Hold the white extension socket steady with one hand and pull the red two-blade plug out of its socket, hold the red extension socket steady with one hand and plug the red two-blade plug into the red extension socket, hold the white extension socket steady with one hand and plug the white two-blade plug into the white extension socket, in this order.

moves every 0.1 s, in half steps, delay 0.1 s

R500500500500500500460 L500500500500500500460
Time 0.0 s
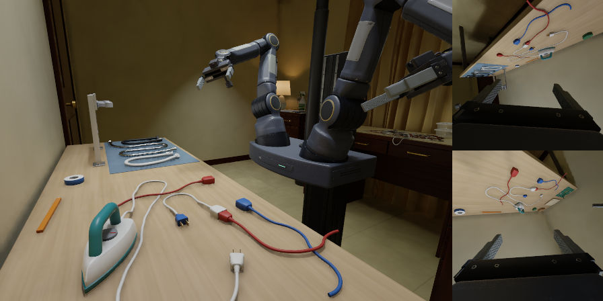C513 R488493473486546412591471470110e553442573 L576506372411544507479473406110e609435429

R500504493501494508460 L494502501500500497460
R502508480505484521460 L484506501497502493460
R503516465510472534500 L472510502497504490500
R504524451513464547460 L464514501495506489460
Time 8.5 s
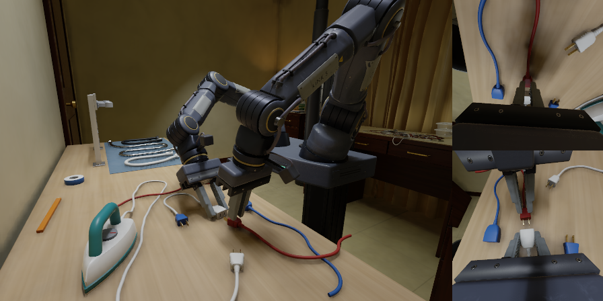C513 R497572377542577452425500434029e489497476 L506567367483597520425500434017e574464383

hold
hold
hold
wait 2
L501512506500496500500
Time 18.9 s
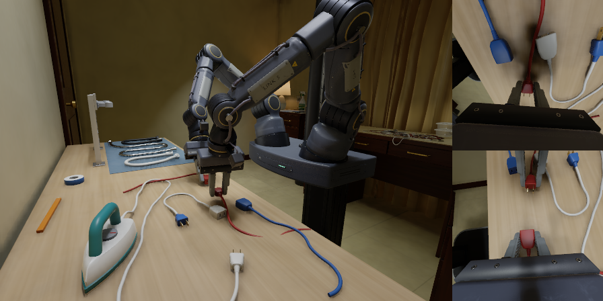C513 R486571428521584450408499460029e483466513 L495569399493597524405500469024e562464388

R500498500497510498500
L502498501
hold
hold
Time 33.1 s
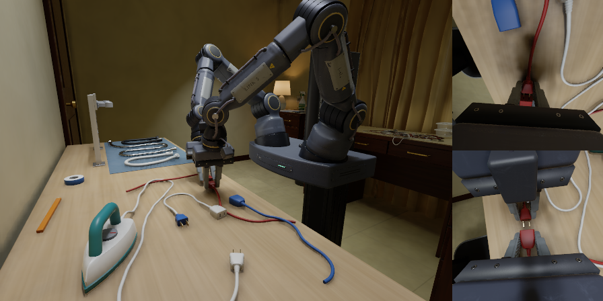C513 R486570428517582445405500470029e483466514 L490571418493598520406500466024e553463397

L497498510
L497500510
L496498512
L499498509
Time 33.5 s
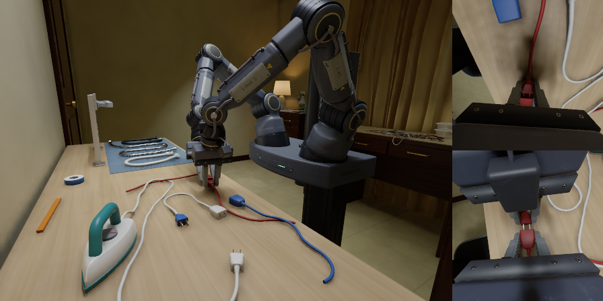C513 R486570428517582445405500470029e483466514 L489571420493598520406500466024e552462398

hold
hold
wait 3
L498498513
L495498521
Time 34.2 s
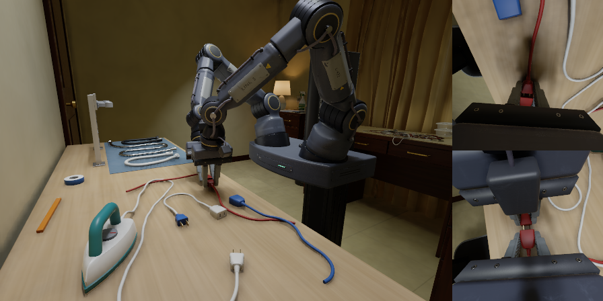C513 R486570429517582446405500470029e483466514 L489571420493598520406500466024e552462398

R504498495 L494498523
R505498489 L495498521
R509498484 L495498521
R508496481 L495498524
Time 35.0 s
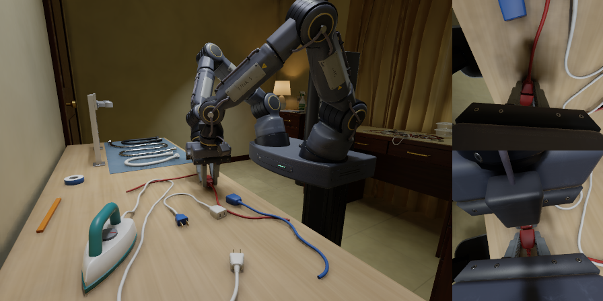C513 R486571429517583447405500470029e484465513 L488571423494598518406500466024e550462400

hold
hold
R507496487 L498496516
R505496494 L500496510
R504496498 L502498501
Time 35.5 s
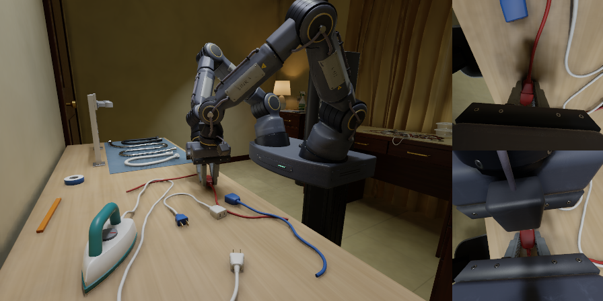C513 R486571428517583447405500470029e484465513 L488571423493598518406500466024e550462401

R500498503 L502498497
L504498495
R499500504 L502500497
R500506503 L503504500
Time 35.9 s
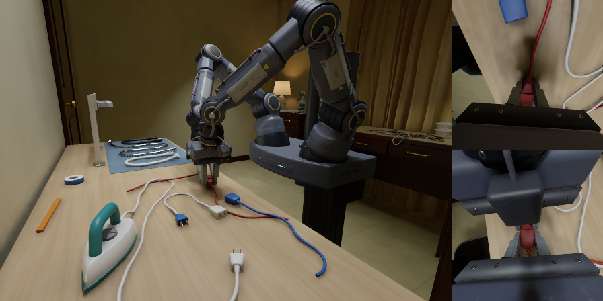C513 R486570428517582445405500470029e483466515 L488571423492598521406500466024e551462399

R500510503 L502508501
R500508503 L502506501
L502502501
hold
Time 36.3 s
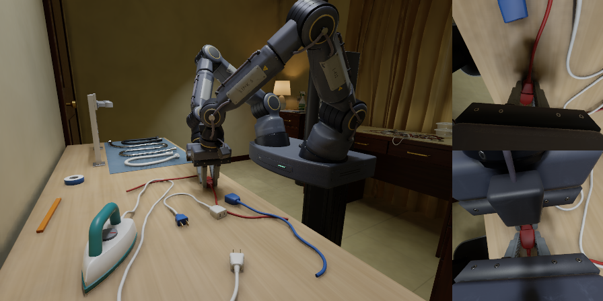C513 R486572428518582445405500470029e482467514 L488572423493598521406500466024e550463399

hold
hold
hold
L503500500
hold
hold
R502500501500500500521 L503500500500500500520
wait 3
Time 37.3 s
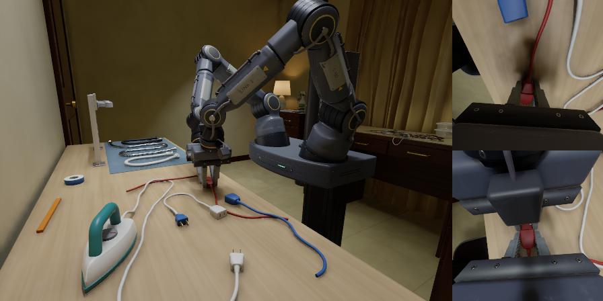C513 R486572428518582445405500469029e482467514 L488572423493598521406500466031e550463399

hold
hold
hold
hold
R499488502 L500486500
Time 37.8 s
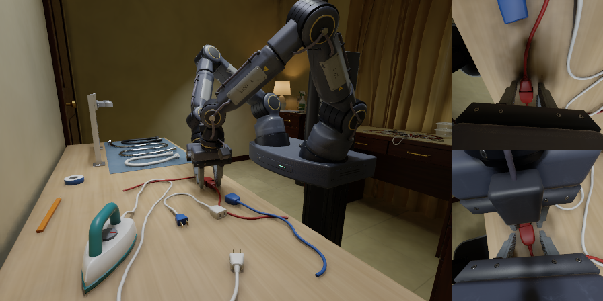C513 R486572428518582445405500470050e482467514 L488572423493598521406500466044e550463399

R498470506 L501462498
R508454499500498500500 L508444479500502500500
R525446483500494500500 L515442445500506500500e544486477
R542454459500490500500 L520458411500508500500e546500464
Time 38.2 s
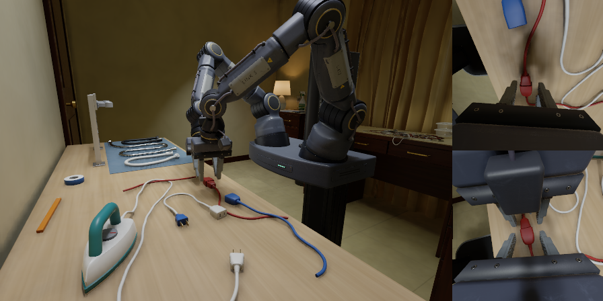C513 R487565428518582445405500469050e484464516 L489564420493598521406500467044e554460399

R556470437498486499500 L523474390502510501500
R567482425497484498500 L525486380503512500500
R569488422497484498500 L526492378503512500500
R569494422497484498500 L527496381500512500500
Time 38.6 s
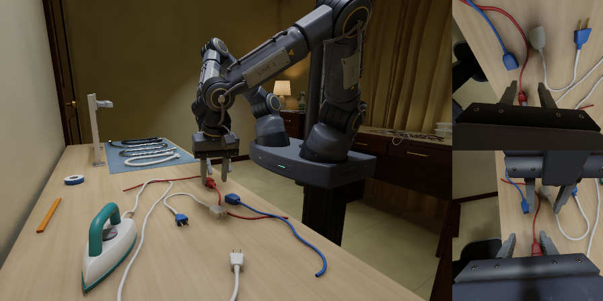C513 R498560415524581446408501460050e489462508 L493560397494597523403500474044e563461391

R570498420497482498500e521522426 L528498380500512500500
R571500423497482498500 L526500383500512500500
R571500423496482499500 L525504380502512501500e508548459
R568504423496484499500 L527506381502512501500e502554460
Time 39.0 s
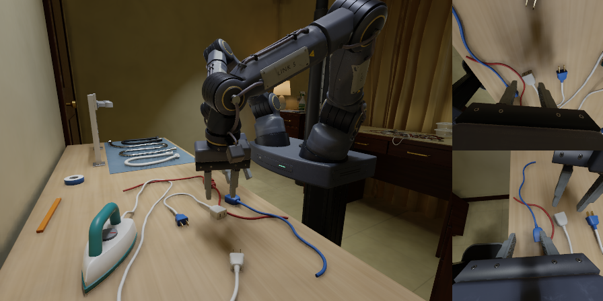C513 R513560398532580449414501448050e493466494 L498559372496597524401500483044e566467384

R567506425494486498500 L527508381501512498500e495562462
R561506433495486496500 L523508390500512500500
R552508442497488498500 L521510399500512500500
R541506453496490499500 L518508417500508500500
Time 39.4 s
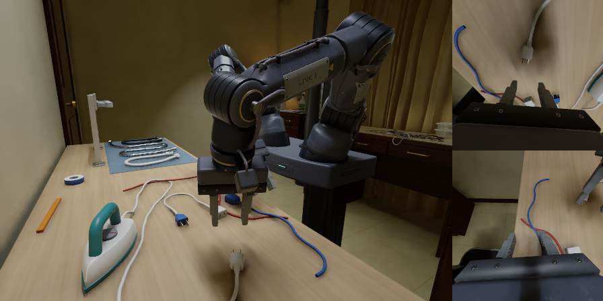C513 R525561383539578450420501439050e499473480 L503562348498597526400500492044e566478376

R536504464496492499500 L514506436500506500500
R522502476 L509504460
R511500491498498499500
L501498498
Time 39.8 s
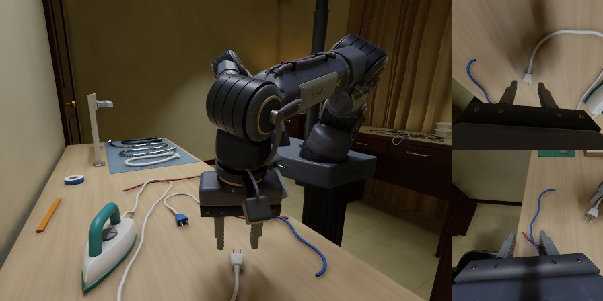C513 R532562376541577451423500436050e502479473 L506563335499596526400500495044e563489373

hold
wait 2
L500498503500502500500
L501496506
hold
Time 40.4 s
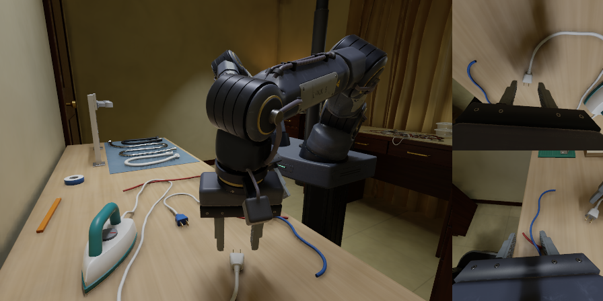C513 R532562376542576451423500436050e502479473 L506563335499597526400500496044e562489373

hold
hold
R475494504
R445490505500498500500
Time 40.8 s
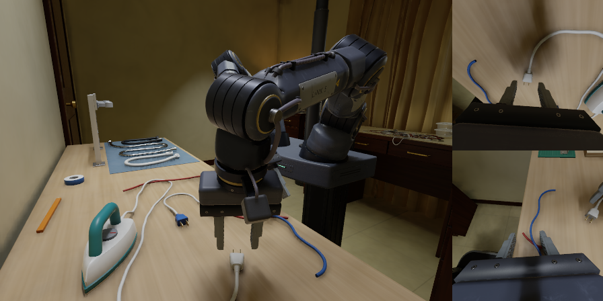C513 R532562376542576451423500436050e502479473 L506563336499597526400500496044e562489373

R409488506
R393490509500498500500
R390492509
R401496507
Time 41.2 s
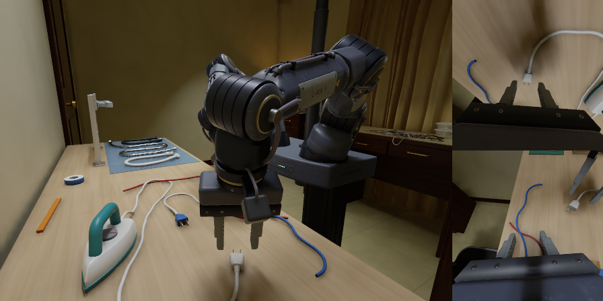C513 R515561377542576451424500435050e495483477 L506563336499597526400500496044e562489373

R418500507
R438502507
R469500505 L500498503
hold
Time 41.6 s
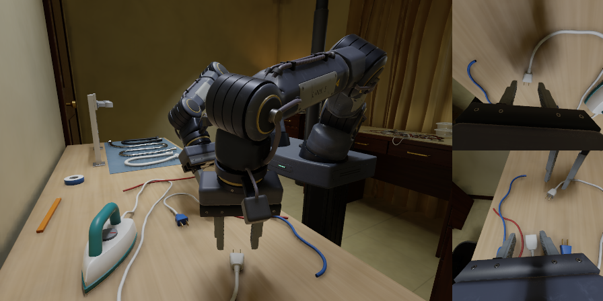C513 R498561378542576451424500435050e490489478 L506563336499597526400500496044e562489373

hold
hold
R504516498 L500516503500508500500
R506532495 L500534503500514500500
R507538493 L500542503500514500500
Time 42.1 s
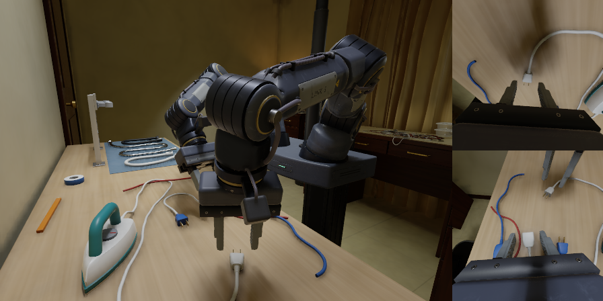C513 R496562378542576451424500435050e490490478 L506564336500597526400500498044e562490373

R508530496500502500500 L500530503499508502500
R507522497 L501522506
R506516499 L501516506
R502508501
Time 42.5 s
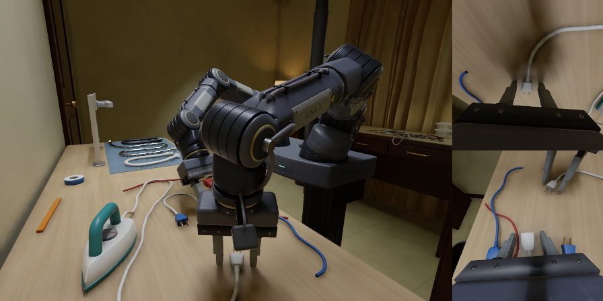C513 R498569376542577451424501435050e490494476 L506571336501597526400500505044e561493372

L500502503
R500498503
hold
R502498501500500500460 L502498504500500500460
R502498501499500502460 L502498504500500500460
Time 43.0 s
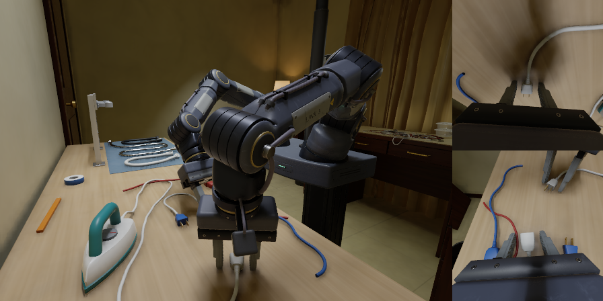C513 R498570376542577451424500435050e490495476 L505573336501597526400500505044e561494372

R500498503499500502460 L500498503500500500460
R500498503500500500460
R500498503500500500468 L500498503500502500468
hold
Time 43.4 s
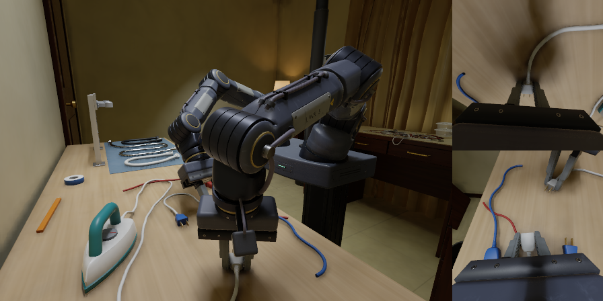C513 R498570376542577451424500435029e490495475 L506573336501597526400500505024e561494372

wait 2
R500494503 L500494503
R500480503 L499476504499500502500
R500462503500502497500 L500454507500500507500
R502458504501508486500 L494454518505500521500
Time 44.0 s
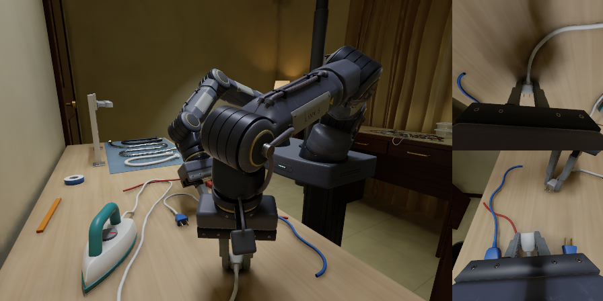C513 R498569376541577451424500435029e491494476 L505571336501597526400500506024e561493372

R501464506503518472500 L490466527509502536500
R496476505504524461500 L485478534509502546500
R498480506506526455500 L484478535508502550500
R497486508507524453500 L484482535508502550500e586494483
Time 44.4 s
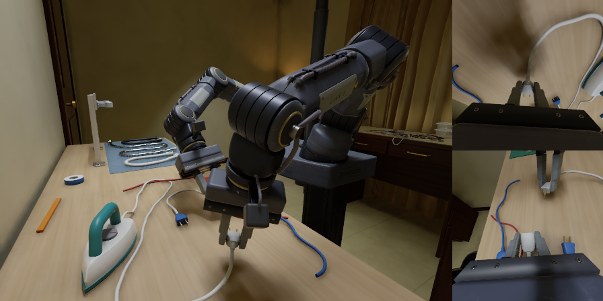C513 R498562376548570447418514444029e488493479 L503564341481593530403478506024e572485371

R497486508507524453500 L484482535507502552500
R495486506508522451500 L483482534506500554500
R495486506509522450500 L484480535504500552500
R497488508511518451500 L485482534502500551500
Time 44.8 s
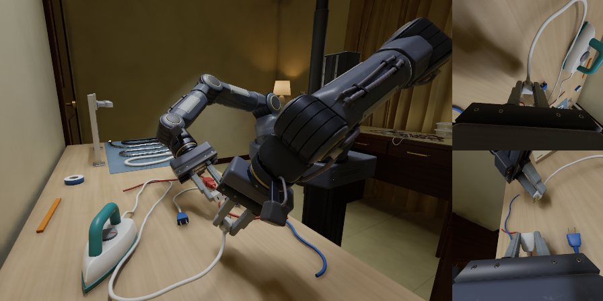C513 R497559377560554441420545460029e483499482 L500561347449579535417444505024e590484368

R497486508511516451500 L487482535502498551500
R497486508514514451500 L488482533501496553500
R497486508515512449500 L489482532500496552500
R495488506515510449500 L489484532500496552500
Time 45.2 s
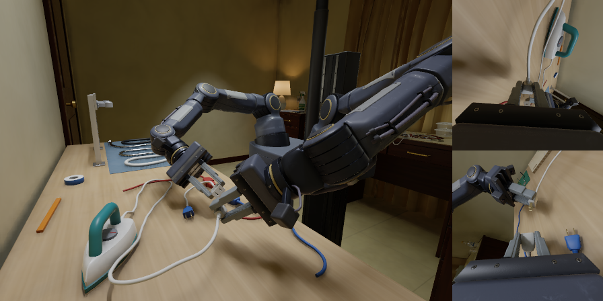C513 R496557378569537437437573474029e480507484 L497558354424555535442419503024e605492365

R494488508515508449500 L488484533500494552500
R496486509514506451500 L489482532498492550500
R496488509515504452500 L492482531496492549500
R497490508513502458500 L495484531496492546500
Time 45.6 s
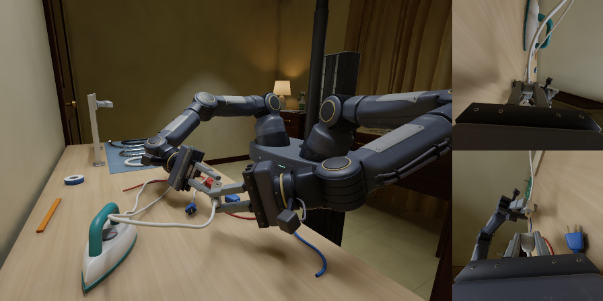C513 R495554379575517436467593486029e479515485 L494555360408525531474403502024e619513364

R495492506510502465500 L495488534498492540500
R495492506509500474500 L496492539498496526500
R498494506508500479500 L498496543499498512500
R502494504504500488500 L501496530
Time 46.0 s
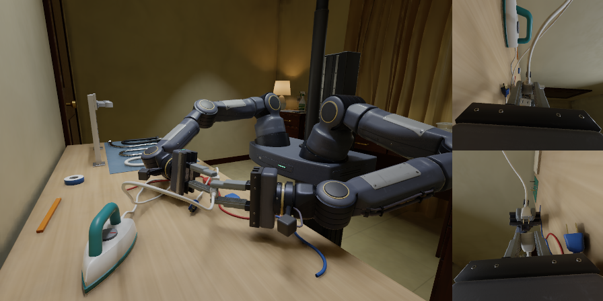C513 R494553380576503436492600495029e479522484 L493552367403500526501400503024e625537369

L502498514
hold
hold
hold
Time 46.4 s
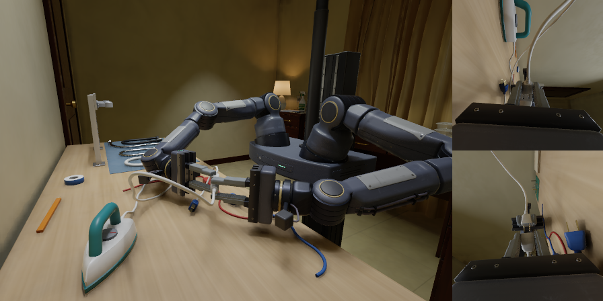C513 R494553380577500436497600497029e480523484 L493552370403499526502400503024e626539369

hold
hold
hold
hold
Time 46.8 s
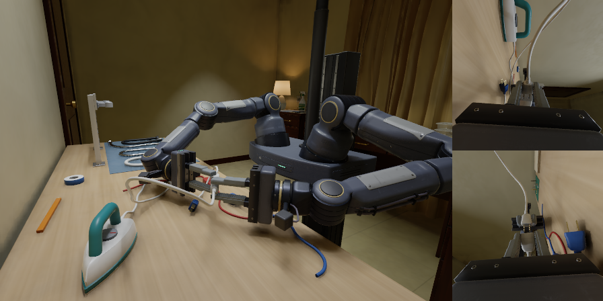C513 R494553380577500436497600497029e480523484 L493552370403499526502400503024e626539369

hold
L500498503499500502500
hold
R500498503
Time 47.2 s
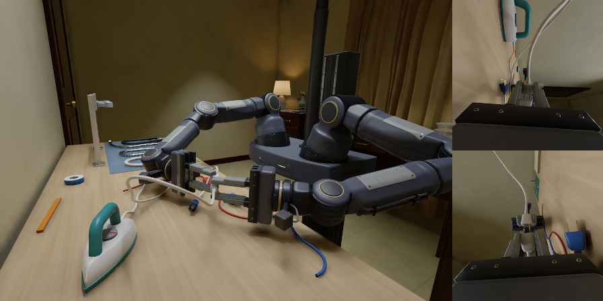C513 R494553380577500436497600497029e480523484 L493552370403499526503400504024e626539369

hold
hold
hold
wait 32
L500496503497498500500
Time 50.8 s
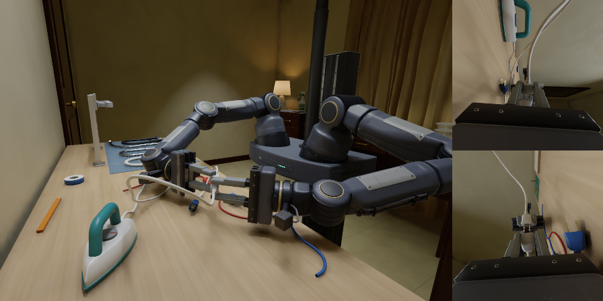C513 R494553380577500436497600497029e480523484 L493552370403498526503400504024e626539370

L499496504494496501500
L500496507
L500498510497498500500
L501498513
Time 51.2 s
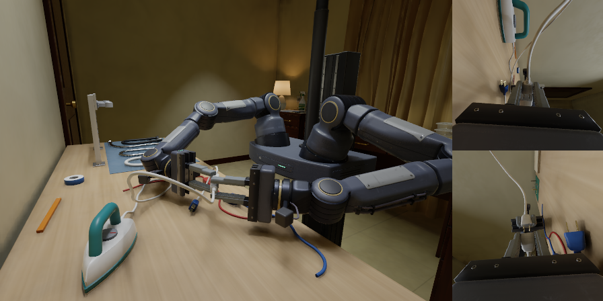C513 R494553380577500436497600497029e480523484 L493552371403499524503400506024e626540370

L501498513
L501500513
L501498516
hold
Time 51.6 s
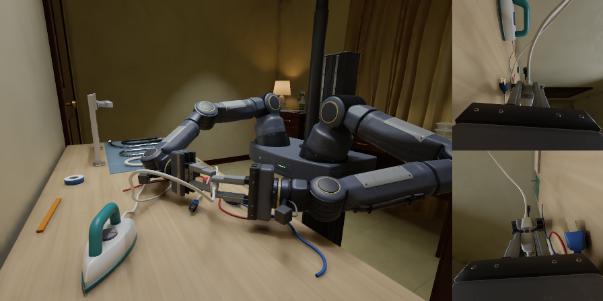C513 R494553381577500436497600497029e480523484 L493552373403499523503400506024e627541370

hold
hold
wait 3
L501498516
L501498523
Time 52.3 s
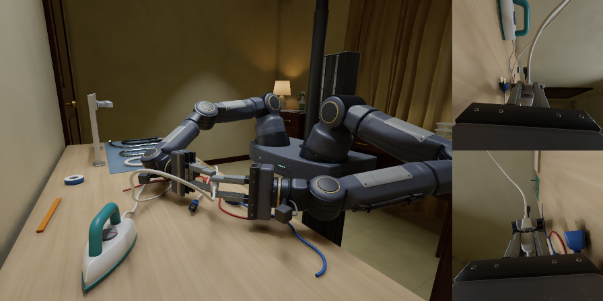C513 R494553381577500436497600497029e480523484 L493552373403499523503400507024e627541370

R501496496 L500498527
R501496491 L501498523
R501496488 L500498524
R501496486 L499496529
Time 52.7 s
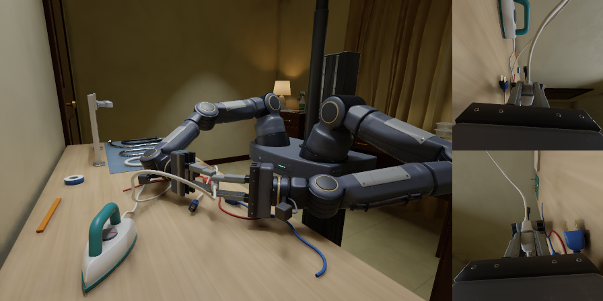C513 R494553381578500437497600497029e480523484 L493553375402499521502400507024e628542371

R500494483 L499496532
L499496532
hold
hold
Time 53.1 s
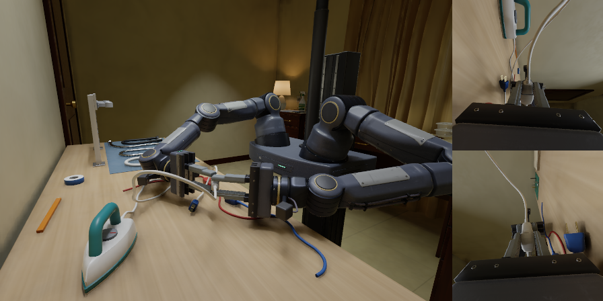C513 R494553380579500438497600497029e482525482 L493553376402499520502400507024e628543372

R499494484
R501494486
R500494490 L498496523
R500494497 L498494516
R499494502 L499494509
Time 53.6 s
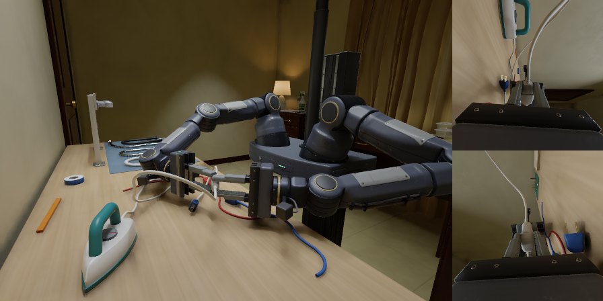C513 R494553380578500438497600497029e481524482 L493553376402499520502400507024e628543372

R501496506 L500496503
L500496500
hold
L502498501
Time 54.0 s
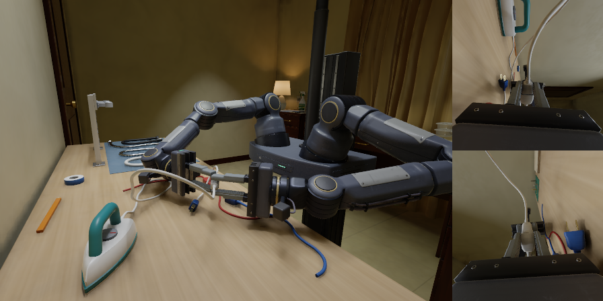C513 R494553381576500436497600497029e479523485 L493553376403499524503400507024e627541371

R500498503 L502498504
hold
hold
hold
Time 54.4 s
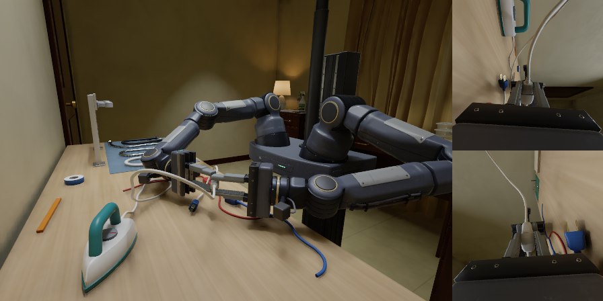C513 R494553381577500436497600497029e480523484 L493553376403499523503400507024e627541371

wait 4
R499498502498500499521
hold
hold
hold
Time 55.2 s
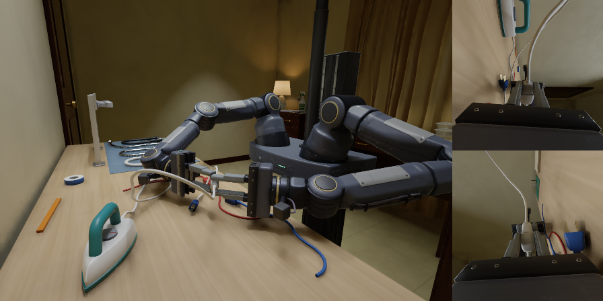C513 R494553380577500436497600496029e480524484 L493553376403499523502400507024e627541371

R500496503
hold
R498498506
R493498510
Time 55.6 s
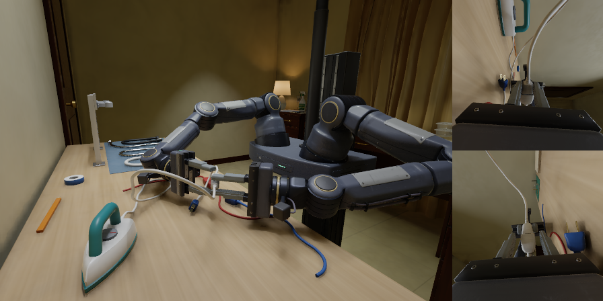C513 R493553380577500436497600496050e480523484 L493553376403499524503400506024e627542371

R489498515
R487498515
R484498518 L499500502504500495500
R482498519 L498502499506502485500
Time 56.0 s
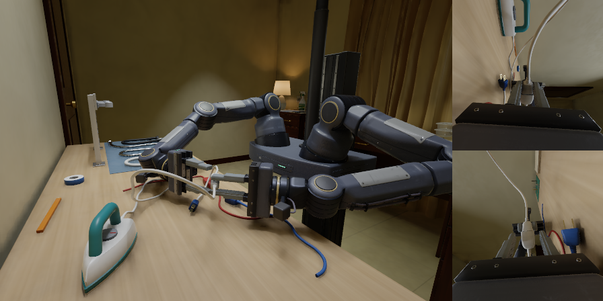C513 R491553383577499436497600496050e479523485 L493553376403499524503400506024e627542371

R479498522 L498504496513502472500
R478498524 L497508493517502460500
R477492528 L499512492522500452500
R481486533 L498512489523498448500
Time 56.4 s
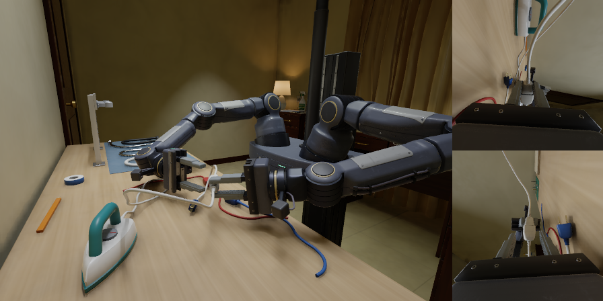C513 R486552387577500436497600496050e477523487 L493554375405518526481402496024e624526366

R485482538 L500512490521494446500
R487480538 L500512490519492447500
R489478536 L502512487519490447500
R495476534 L502512487519488447500
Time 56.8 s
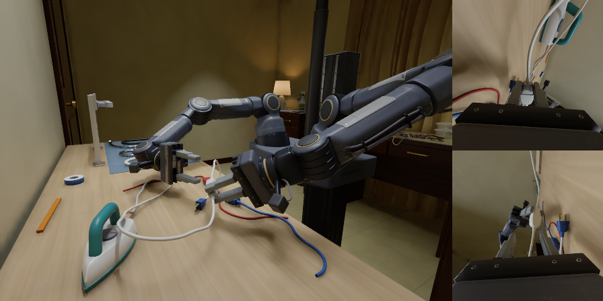C513 R483549394577499436497600496050e473519494 L492558372416547527447417480024e610493366

R498476530 L503510485517484446500
R501478526 L504512488514482446500
R501482523 L503512485511480447500e406442548
R502484521 L505512486509478447500e411460544
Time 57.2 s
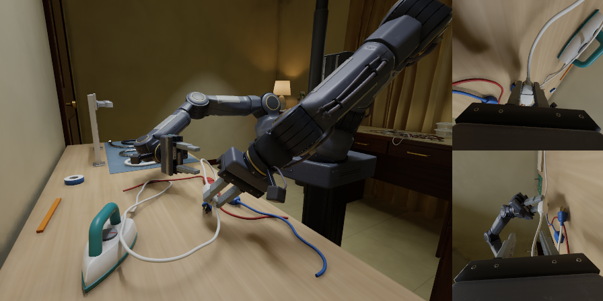C513 R483545399577500436497600496050e470514500 L493560369437573526424446464024e590470375

R500486517 L505512486508476449500
R502486514 L505510486506474447500
R501488513 L508514486503472448500
R502490514 L508514486499472450500
